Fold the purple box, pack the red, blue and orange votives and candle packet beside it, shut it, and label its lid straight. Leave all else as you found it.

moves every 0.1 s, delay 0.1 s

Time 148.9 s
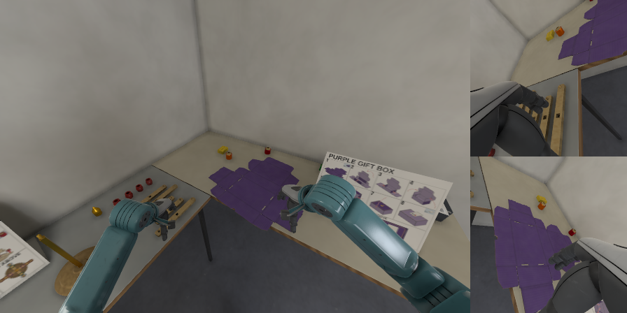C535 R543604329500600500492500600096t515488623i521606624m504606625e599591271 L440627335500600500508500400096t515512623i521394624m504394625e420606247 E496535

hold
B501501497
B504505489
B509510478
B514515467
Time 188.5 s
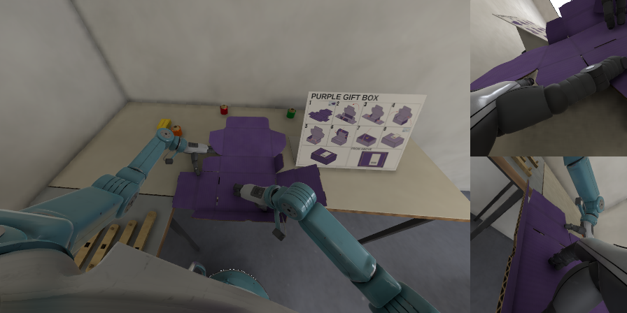C549 R514628314501598521413491549096t516489623i521605624m504606625e582598243 L469640366530595494408527473096t616483564i527352591m504347602e423587298 E517550

R501486535486503501500t499498499 L500498499t502516492i500501501
R501497530490502501500t498497499 L500498499t502515489i500499498
R500507518495501501500 L500498499500500499500t501510490i500495492
R500515507 L500498499t500502497i500495492
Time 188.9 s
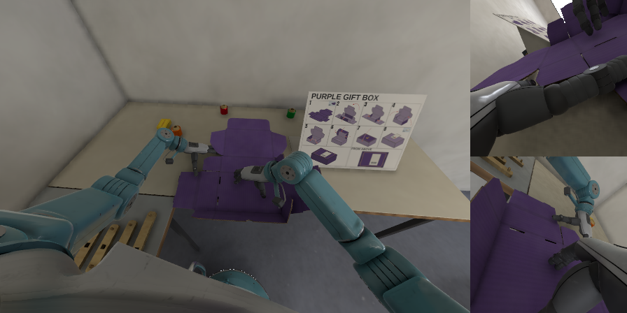C550 R514623325500600500415500552096t516489623i521605624m504606625e576591258 L469640366530595493408527472096t618496557i527355595m504347602e423588297 E517550

R501519502t499499500 L501496498499500500500t500496504i501495492
R501518500m499502500 L501491495499500500500t500493506i501495492
R500514499499500499500 L502485492499500499500t500494506i502495492
R500510498 L501480487499500500500
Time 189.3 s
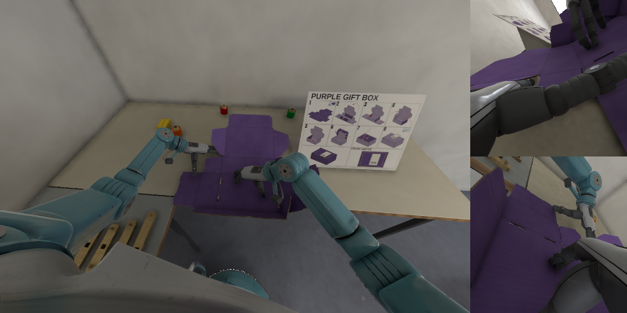C549 R514628327498600501415498552096t515488623i521605624m504605625e576592257 L469638364529595492408526472096t618495558i527353593m504347602e422588296 E517550

Rm500503501 L500477484500500501500i503495492
L500477481501498503500
Rm500504501 L499478479501496505500i504496493
L499482479501495506500i504499498
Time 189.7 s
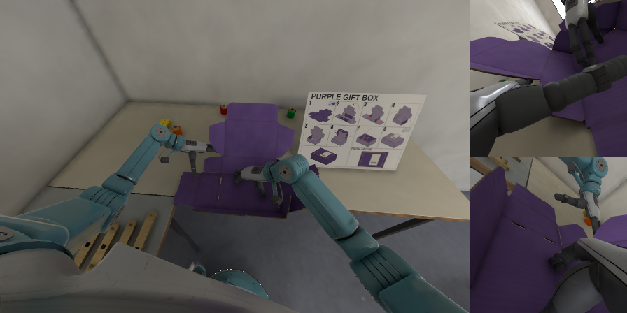C549 R514629327498600502415497552096t515487623i521605624m504605625e576592257 L469629357526596493408523469096t618491561i527349587m504347602e413590287 E517550

Rt501502501 L499486481503494506500i503503503
Rm500505501 L498490483505495505500i501506509
L498492484506496504500i499510513
L498492485506496504500i497514515
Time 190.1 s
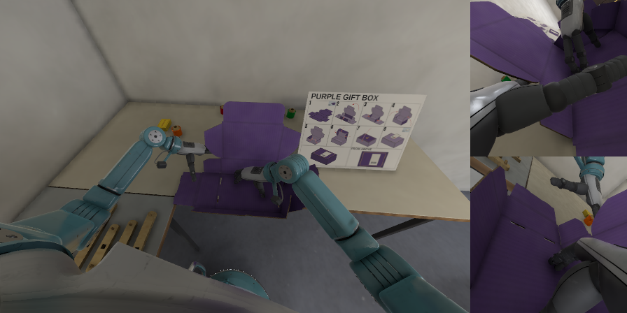C549 R514628327497600502415497552096t515487623i521605624m504605625e576592257 L468623350519598499409517462096t618491561i529353592m504347602e406591279 E517550

Rm500506500 L498493486506496504500i496514514
L498496492504497502500i497511509
Li498500500
Li501489489
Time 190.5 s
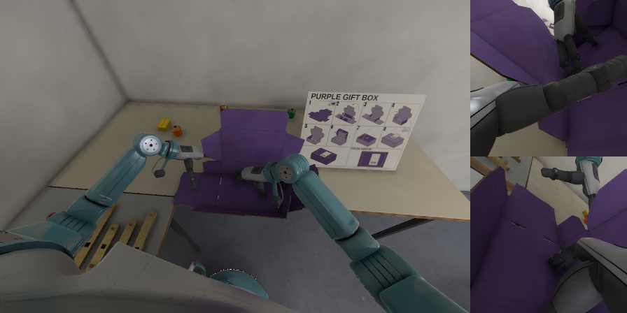C549 R514628327497600502415497552096t515488623i521605624m504605626e576592257 L467621345514599507411516458096t618491561i524369608m504347602e403591274 E517550

Rm500506500 Li504486486
L500500500i506487485
Rm500505500 Lt491508516i508489484
Li507493489
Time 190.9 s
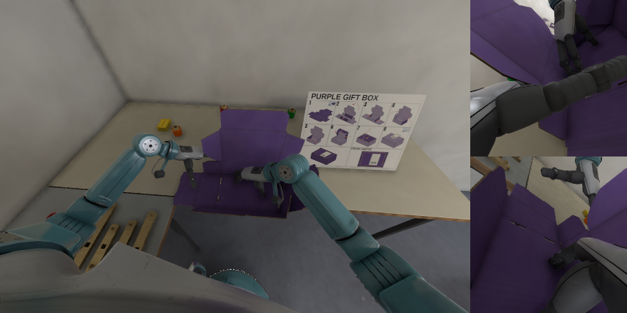C549 R514628327498600502415497552096t515487623i521605624m504608625e576592257 L467621345514599506411516458096t618491561i527355595m504347602e403591274 E517550

Rt501502501m500503500 Lt491507515i504498498
Lt490506514i499505508
Rm500502500 Lt490506513i495505509
Lt490505512i492509512
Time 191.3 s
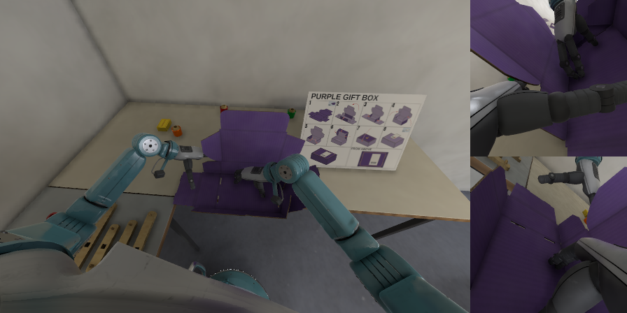C549 R514629327498600502415497552096t515488623i521605624m504608625e576592257 L467621345515599506411516458096t605501582i530352590m504347602e403591274 E517550

Lt488505512i491511513
Rm500501500 Lt488504512i493513513
Lt487504511i497508507
Rm500500501 Lt487504510i504498497
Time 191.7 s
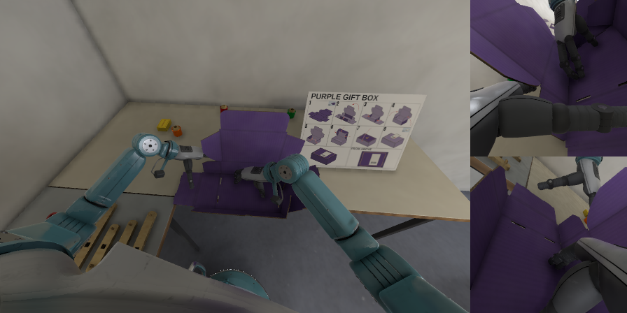C549 R514629327498600502415497552096t515487623i521605624m504608625e576592257 L467621345515599507410516458096t593506595i521362604m504347602e403591274 E517550

Rm500500501 Lt486504510i511494493
Lt484503510i515491490
Rt501503501m500499501 Lt485503508i516490486
Lt484502507i512489484
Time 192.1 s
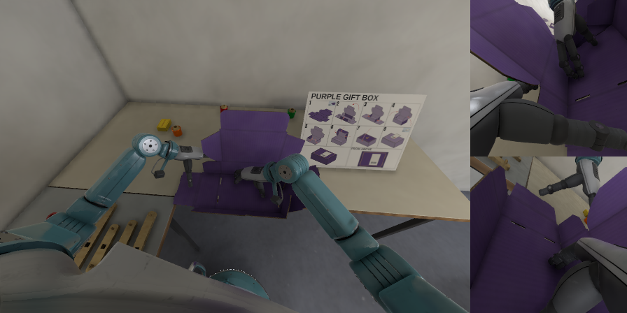C549 R514629327498600502415497552096t515487623i521605624m504608625e576592257 L467621345514599506410516458096t573511609i531359598m504347602e403591274 E517550

L501502500501501499500t483502507i503491487
Rm500499501 L501508500502501498500t480501507i491496495
Rm500498501 L501512500502500497500t477501506i485504507
L501513500502500497500t480500505i484511516
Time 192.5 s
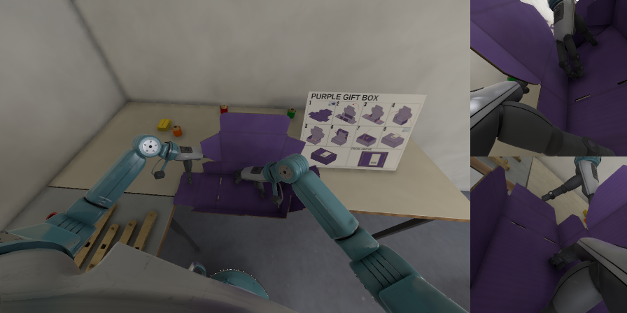C549 R514629327498600502415497552096t515487623i521605624m504608625e576592257 L467623345517598508411518459096t551514618i532349586m504347602e403592272 E517550

L501511501502500497500t478499504i484513515
Rm500497501 L501509501502500497500t477498502i491514514
L500508500t479498501i501508507
L499511501502501498500t476495501i514501500
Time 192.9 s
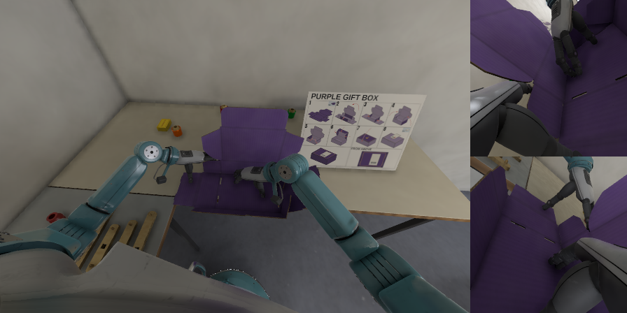C549 R514629327498600502415497552096t515487623i521605624m504608625e576592258 L468626345521597509412523459096t533515621i515363603m504346602e404593271 E517550

Rt501503501 L498512502t470492500i515491491
Rm501496502 Lt467491500i515487487
Rm501495502 Lt469492500i516488485
Lt482493501i515490484
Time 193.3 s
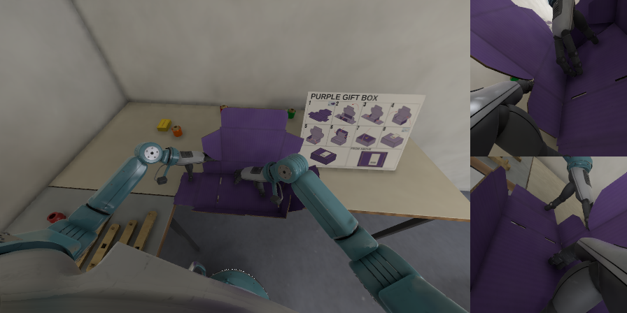C549 R514629328498600502415497552096t515488623i521605624m503608625e576592258 L468626345520598508412522457096t519515621i527360600m504346602e404594271 E517550

Rm501494502
Rt502503501
hold
R501508499m502494502
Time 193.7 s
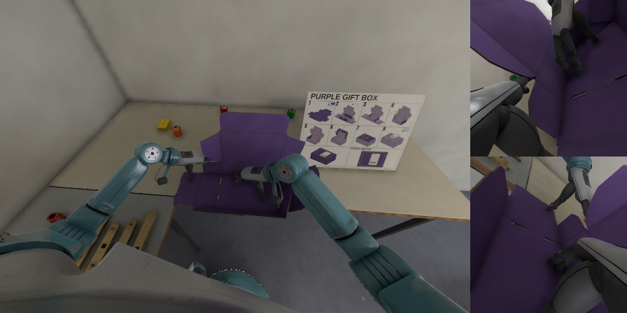C549 R514629328498600502415497552096t515488623i521605624m504608625e576592258 L468627345520598509412522457096t513515621i539350586m504346602e404594271 E517550

R504493497499499500500m502493502
R508472494501497503500m502493501
R511453493503496506500m500498500
R511447493503496507500t499498500m499503499e522488503
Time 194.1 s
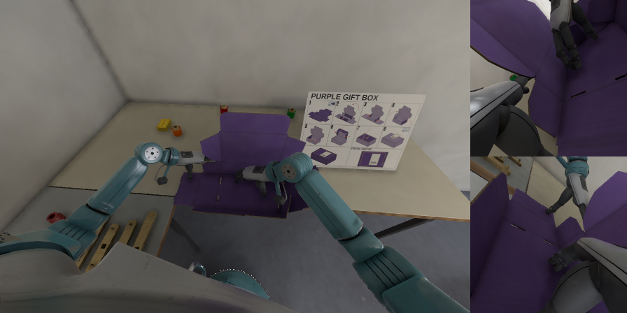C549 R516621325494600503414493550096t516490624i521605624m506602627e580591257 L468626345520598509412522457096t513515620i540350584m504346602e404594271 E517550

R511447494503496507500m499505499
R512448494503495507500t499498499
R519457493503497508500
R530469493501501508500
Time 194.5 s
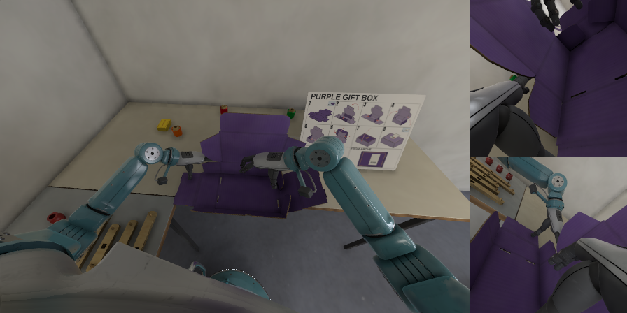C549 R521599322484598508412482544096t515488623i521605624m505606626e589586258 L468627345520598509412522457096t513515620i540350584m504346602e404594271 E517550

R541483492499504508500 Lt514496502i484506512
R549492492498506508500
R553497491498507508500 Lt514496502i484508513
R555498491498507509500 Lt514496501i485513513
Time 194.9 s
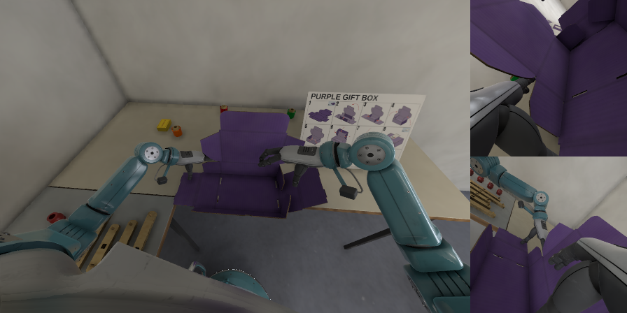C549 R539592318473596509418472550096t515488623i521605624m505606626e601586246 L467626346520598510412522458096t521516621i525354594m504346602e404593271 E517550

R555497490498507509500e521499467 Lt515496501i491507507
R555497490498507508500 Lt515496501i500500499
R554498490498507508500
R554498491498507508500 Lt495494503i515495494
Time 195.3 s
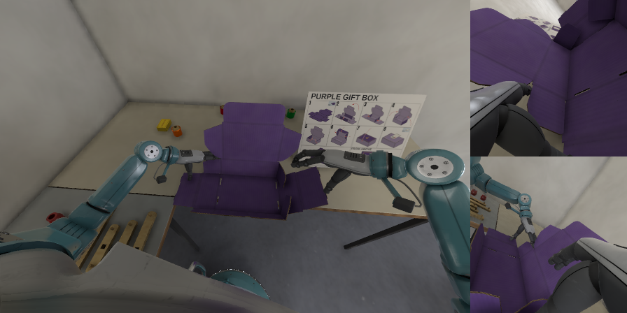C549 R562590314462592510428463558096t515488623i521605624m505606626e609585232 L467626346520598510411522460096t527517621i516361601m504346602e404593271 E517550

R548501491496507508500 Lt492494502i515494492
R540506492494507509500 Lt492494502i515493489
R527512495491507510500 Li516493489
R515516498488506510500 Li512496493
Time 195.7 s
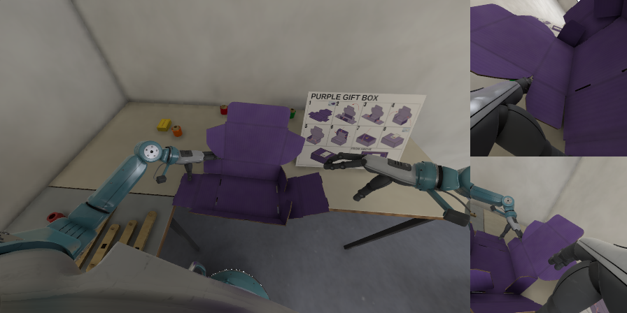C549 R580591310451586509440458568096t515488623i521605624m505606626e613583225 L467626346520598509412522459096t524516621i530355593m504346602e404593271 E517550

R507519499486506510500 Li505502503
R504522499485506511500
R503523499485506511500
R503522499485506511500
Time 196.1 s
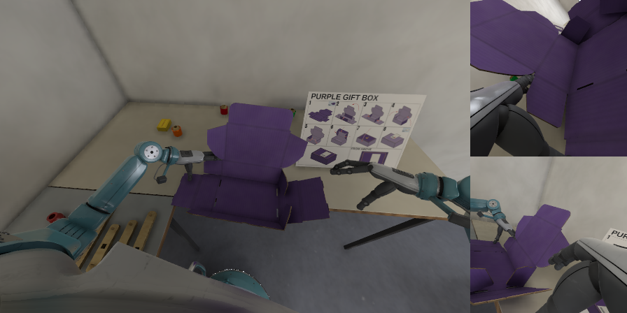C549 R583597309439580499451463579096t515488623i521605624m505606626e612584225 L467626346520598509412522458096t524516621i535355594m504346602e404593271 E517550

R503523499485506510500
R503523498486506510500
R502516499490504508500
R501508500
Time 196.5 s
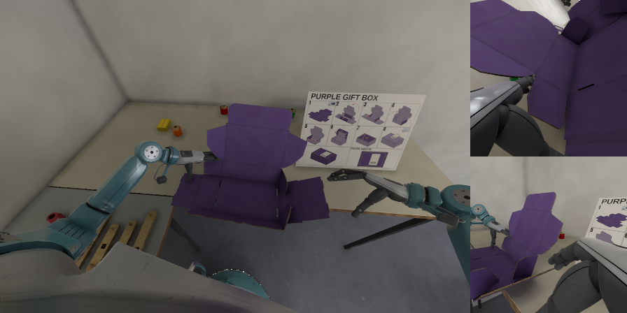C549 R584607307426566489464475590096t515488623i521605624m505606626e609587225 L467626346520598509412522458096t524517620i535356595m504346602e404593271 E517550

hold
hold
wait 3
R500500502
hold
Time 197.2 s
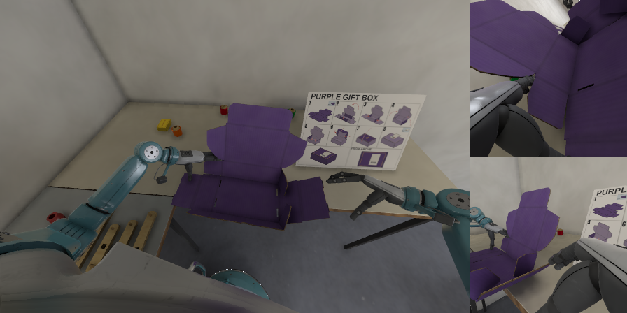C549 R584608307425565488465477591096t515488623i521605624m505606626e609587225 L467626346520598509412522458096t524517620i534356595m504346602e404593271 E517550

hold
hold
hold
Re491508504
Re483513507
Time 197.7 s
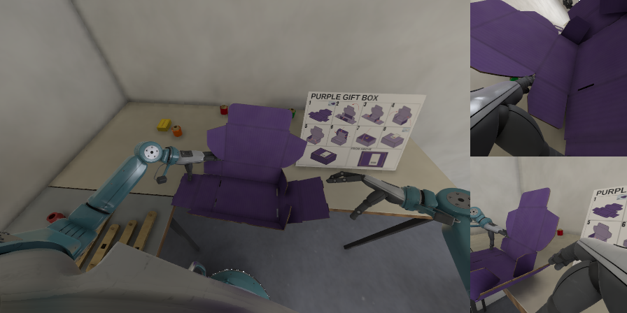C549 R584608308425565488465477591096t515488623i521605624m505606626e609587225 L467626346520598509412522458096t524517620i534356595m504346602e404593271 E517550

Re480514509
Re482511509
R499501501499500500500
hold
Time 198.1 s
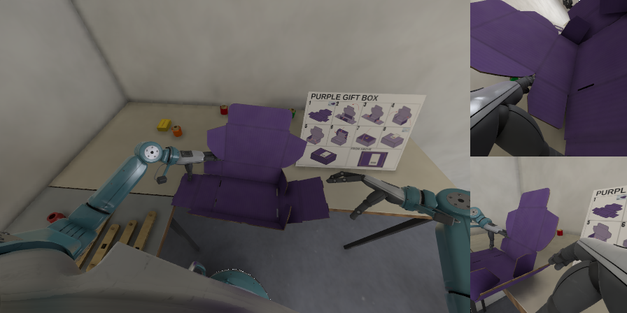C549 R584608308425565488465477591096t515488623i521605624m505606626e601592229 L467626346520598509412522458096t524517620i534356595m504346602e404593271 E517550

R500500501
hold
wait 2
Re508496496
Re515491492
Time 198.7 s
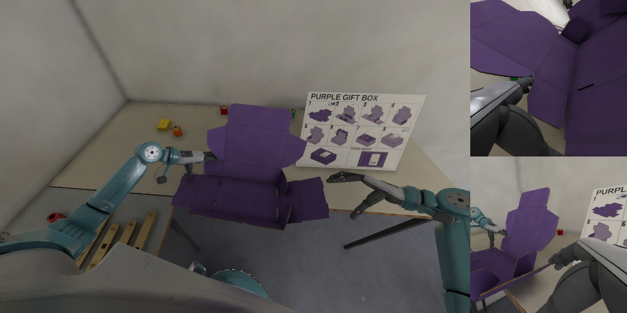C549 R584608308425565487465477591096t515488623i521605624m505606626e602592229 L468626346520598509412522458096t524517620i534356595m504346602e404593271 E517550

Re519487491
R499502499500501500500e517488488
R493509486498506500500e508497470
R486517473497510499500
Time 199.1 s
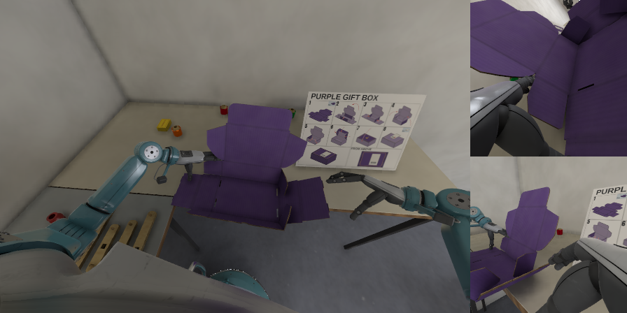C549 R583609305425565489468478592096t515488623i521605624m505606626e608588221 L467626346520598509412522458096t524517620i534356596m504346602e404593271 E517550

R482520468496512499500
R479519472497511499500
R474515484499508500500
R470511495501506501500
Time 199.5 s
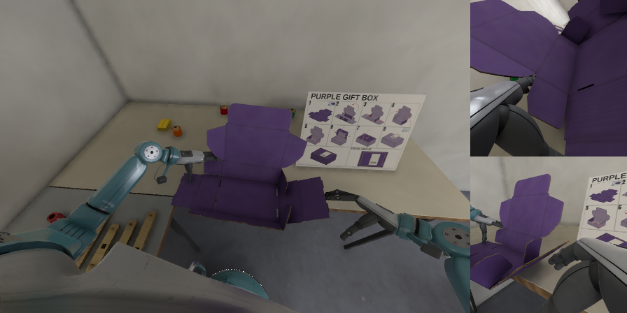C549 R574617295425566498482482597096t515488623i521605624m505606626e604591203 L467626346520598509412522458096t524517620i534356596m504346602e404593271 E517550

R469504497504509502500
R470498493506513503500
R471494490508516503500e474503462
R471494491508517503500e470502463
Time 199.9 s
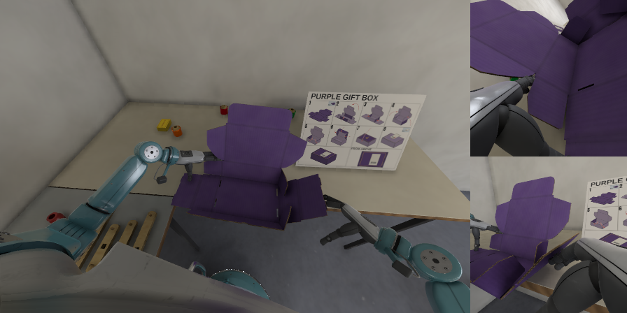C549 R562616292424563517500474596096t515488623i521605624m505606626e594594191 L467626346520598509412522458096t524517620i534356596m504346602e404593271 E517550

R471497494507517503500e464503468
R472499497505517503500e457505474
R473500499504518503500
R473500500504518503500
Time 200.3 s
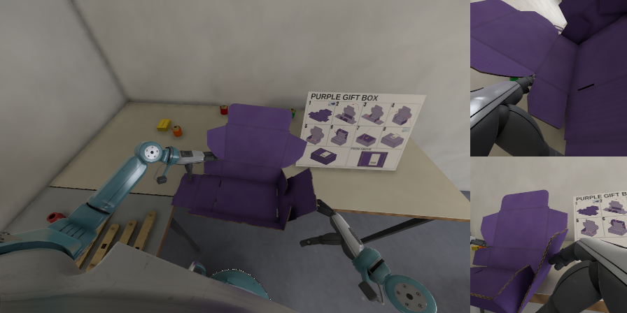C549 R550615291429557541525467591096t515488623i521605624m505606626e577595179 L467626346520598509412522458096t524517620i534356596m504346602e404593271 E517550

R476500500503518502500
R481501500502518501500e441496486
R483501500501519500500i501501500e443492489
R484500502501517500500e446490494
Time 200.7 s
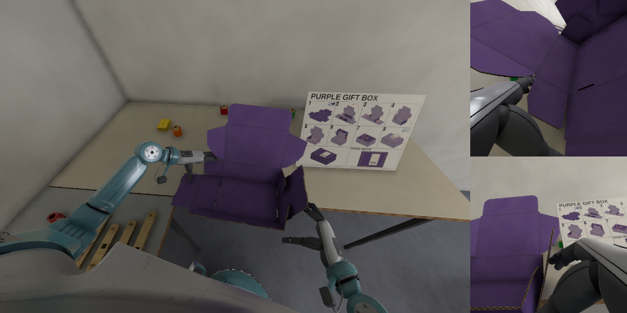C549 R543615292442554561549464579096t515488623i521606624m505606626e552594172 L467626346520598509412522458096t524517620i534356596m504346602e404593271 E517550

R491499510499508500500i501501500e466500508 L501510498502503497500
R499499519497497500500e494512520 L501510498502504497500
R504500524496492499500e513519527 L502510497502505497500
R504500525496492499500e522519528 L502510497502505497500
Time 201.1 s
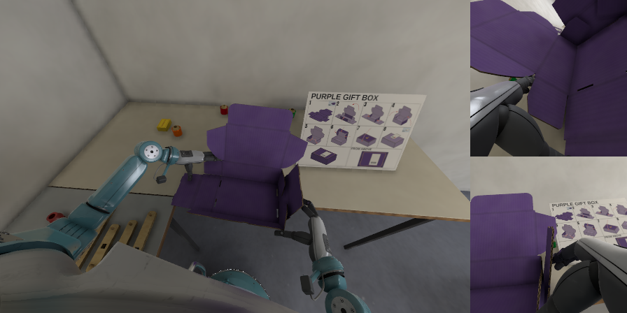C549 R541615298443556561551466579096t515487623i521606624m505606626e545597179 L468626346520598509411522460096t524517620i534356596m504346602e404593271 E517550

R504499525496492499500i501500500e526518529 L501510497502506497500
R504499525496492499500e529516530 L502511497502506497500
R504498524497493499500e530513529 L502511497502505498500
R504497524497495500500e528509527 L502511497502505498500
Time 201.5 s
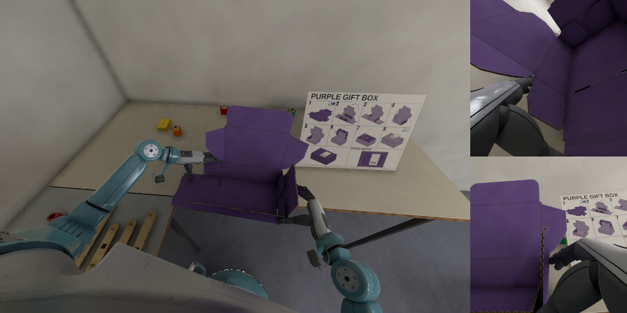C549 R542614307438559551542470586096t515486622i522605625m505606626e557603191 L468626345521597508409523464096t525516621i533356596m504346602e404593272 E517550

R504495523t500503501i500502499e524507526 L502511497502506498500
R503493521t501504501e518505522 L502511496501506498500
R501495514
R500497506500500500500t503505501i500502499 L501511497502503497500
